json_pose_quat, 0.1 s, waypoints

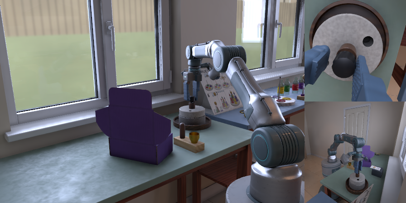R 733 -99 150, 0 0 -100, 12 -99 0, 39. Base. Camera -608 656 516, 91 -34 -24, -36 -93 -3
{"arm": {"position": [0.733, -0.099, 0.150], "rotation": [0.002, 0.998, 0.062, 0.002], "gripper": 0.039}, "base": [0.000, 0.000, 0.000]}

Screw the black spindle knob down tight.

{"arm": {"position": [0.741, -0.098, 0.151], "rotation": [0.001, 0.963, 0.269, 0.002]}}
